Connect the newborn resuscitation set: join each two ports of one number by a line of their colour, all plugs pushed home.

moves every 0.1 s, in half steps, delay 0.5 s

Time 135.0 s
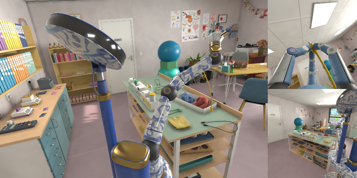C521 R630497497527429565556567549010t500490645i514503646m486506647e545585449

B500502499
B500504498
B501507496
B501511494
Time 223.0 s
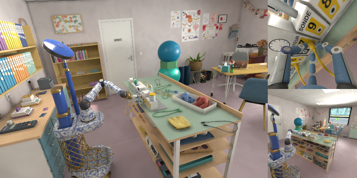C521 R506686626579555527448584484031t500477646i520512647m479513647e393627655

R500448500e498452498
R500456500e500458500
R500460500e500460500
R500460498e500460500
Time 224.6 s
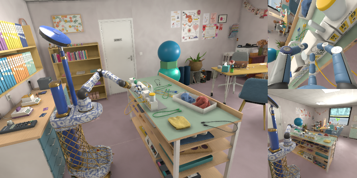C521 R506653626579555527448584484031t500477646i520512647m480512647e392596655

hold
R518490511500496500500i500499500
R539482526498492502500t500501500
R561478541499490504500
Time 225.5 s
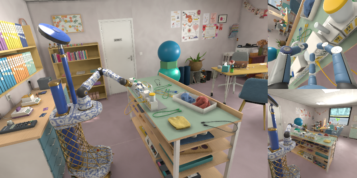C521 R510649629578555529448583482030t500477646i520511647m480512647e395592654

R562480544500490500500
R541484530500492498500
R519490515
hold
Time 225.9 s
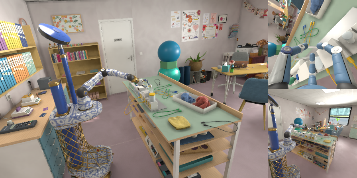C521 R529643642573557537448582476030t500478646i520511647m480512647e406595647

R500500500502500500500
hold
hold
B502502500
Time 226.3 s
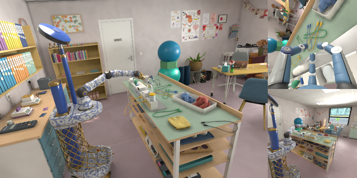C521 R543638651569559542449581472030t500478646i520511647m480512647e418600638

B506506500
B510510500
B514514500
B518518500
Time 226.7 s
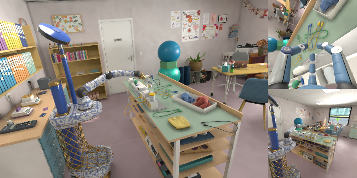C521 R544638651569558543449581472030t500478646i520511647m480512647e419600638

B522521500
B525525501
B528528501
B532531500
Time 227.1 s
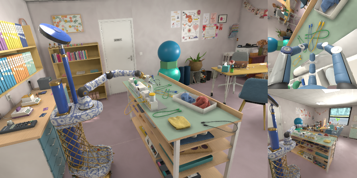C521 R545638653569558543449581472030t500478646i520511647m480512647e420600641

B535534500
B536536500
B538538500
B540540501
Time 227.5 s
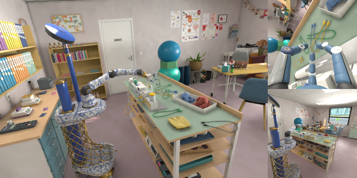C521 R552638666569558543449581472030t500478646i520511647m480512647e427600652

B542541501
B542541500
B542542500
B542542500
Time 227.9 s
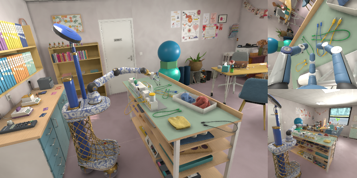C521 R562638684569558543449581472030t500478646i520511647m480512647e437600670

B542542501
B542541501
B541539500
B539538500
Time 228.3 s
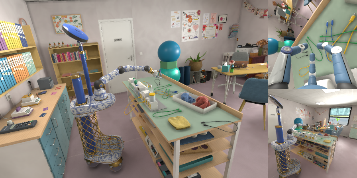C521 R575638706569558543449581472030t500478646i520511647m480512647e450600692

R500498498 B536536501
B533534501
B531531500
B529528500
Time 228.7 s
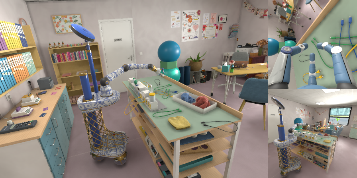C521 R588638729569558543449581472030t500478646i520511647m480512647e463600715

B525524500
B521521500
B518518500
B514514500
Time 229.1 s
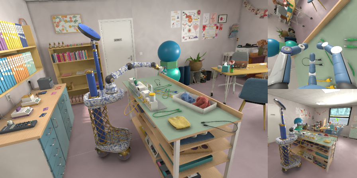C521 R599638750569558543449581472030t500478646i520511647m480512647e474600735

B510510500
B506506500
hold
hold
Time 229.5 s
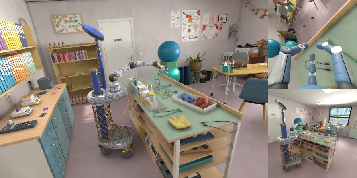C521 R607638763569558543449581472030t500478646i520511647m480512647e482600749

hold
hold
hold
hold
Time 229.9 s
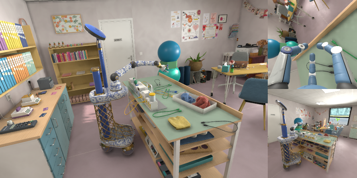C521 R610638769569558543449581472030t500478646i520511647m480512647e486600754

R496524499
R494552499
R490580502
R488602500
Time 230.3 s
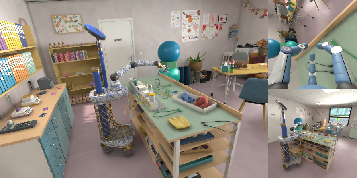C521 R610638769569558543449581472030t500478646i520511647m480512647e486600754

R490614500
R492616501500498500500e506558511
R497612505e509566507
R503604508
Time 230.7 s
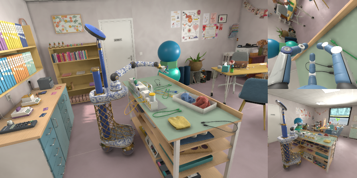C521 R609643769569558543449581472030t500478646i520511647m480512647e485602756

R508580509
R509552507
R505526505
hold
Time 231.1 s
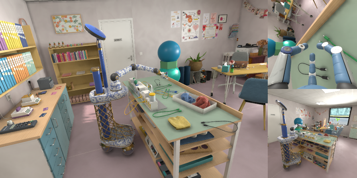C521 R607667769569558544450581472030t500478646i520511647m480512647e486612759

hold
hold
hold
R514508512
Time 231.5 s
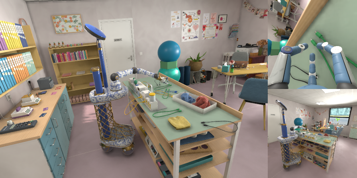C521 R609685771569558544450581471030t500478646i520511647m480512647e488623758

R526516524500498500500
R531520527
R528520524
R521518517
R512516510
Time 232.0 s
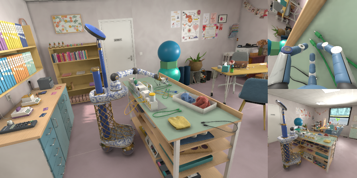C521 R609686771569558544450582471030t500478646i520511647m480512647e489624757

R507514507
R507514505t500502500i497499500m502499500
R505512503t500508500i493497500m507496500
Rt500512500i489496500m510494500
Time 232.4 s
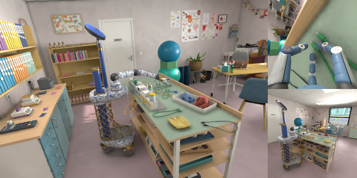C521 R614689775568558544450581471030t500478646i520511647m480512647e494630751

R500508502t500504500i497501500m504498500
Rt500504498i493499497m506496497
R500506500t500506497i489497495m510495495
hold
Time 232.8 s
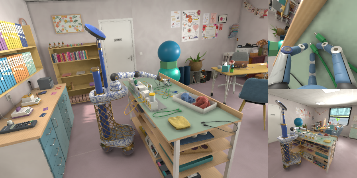C521 R617693777569558544450581471029t500478646i520510646m480512647e496634747

R500506502i490499497
hold
hold
hold
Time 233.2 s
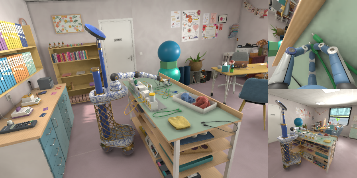C521 R618694778569558544450582471013t500487646i514504646m486507647e496635746

hold
R500500502
R500484502
R500462502
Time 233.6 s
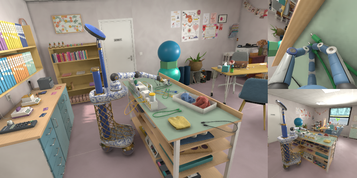C521 R618694777569558544450582471008t500491644i512501645m487505646e496635746

R500430498
R499402494501500496500
R497386492502500489500
R495380493502502486500
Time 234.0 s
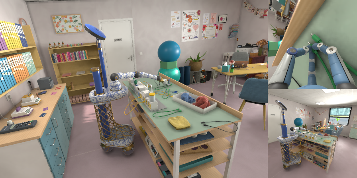C521 R618694777569558544450582471008t500491644i512501645m487505646e496635746

R494380491501504484500e471438531
R494380489503502481500e468444526
R494380487503502481500e473446519
R496378487503504481500e474450514
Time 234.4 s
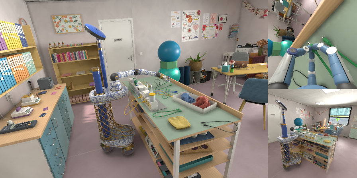C521 R618680777569557544451582471007t500492644i512502646m487505646e494626750

R496380488503504481500
R496382488503504481500
R494380489503504481500
R494378487503504481500
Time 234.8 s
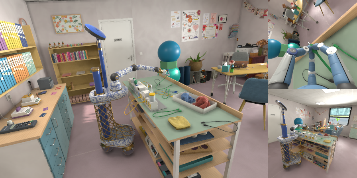C521 R617654775576547544461588473007t500492644i512502646m487505646e488612756

R494380489503504481500
R496380487503504479500
R496380488503504479500m510497496
R496380490503504481500e492472489
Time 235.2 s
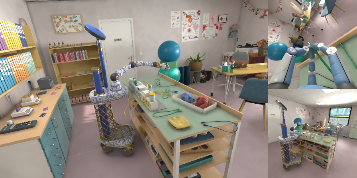C521 R616624772584533543475594476007t500492644i512502646m487505646e482600758

R497380492503504481500i491499496e496476487
R497382492503504481500
R497390492501504482500
R497402494501504482500
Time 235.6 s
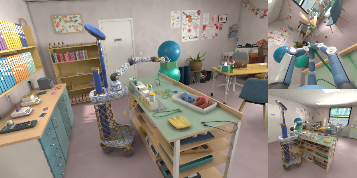C521 R615597770589520541488597478007t500492644i512502646m487505646e478591757

R498420498503504483500m510497495
R496432499504504485500
R495440497502504486500
R493442497502504486500
